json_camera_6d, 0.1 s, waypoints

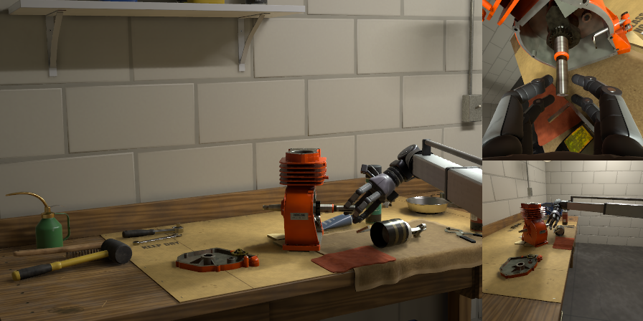R 324 152 1946, -76 63 -17, 16 43 89, 28, tips 19 -22 146, 18 22 147, -18 22 146, -18 -22 146. Camera 531, -2 -99 -14
{"arm": {"position": [0.324, 0.152, 1.946], "rotation": [-0.628, -0.652, 0.425, 0.158, 0.428, 0.890], "gripper": 0.028, "thumb": [0.019, -0.022, 0.146], "index": [0.018, 0.022, 0.147], "middle": [-0.018, 0.022, 0.146], "ring": [-0.018, -0.022, 0.146]}}

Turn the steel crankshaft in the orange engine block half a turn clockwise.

{"arm": {"position": [0.324, 0.154, 1.948], "rotation": [-0.588, -0.751, 0.301, 0.165, 0.252, 0.953], "gripper": 0.028, "thumb": [0.019, -0.022, 0.146], "index": [0.018, 0.022, 0.147], "middle": [-0.018, 0.022, 0.146], "ring": [-0.018, -0.022, 0.147]}}
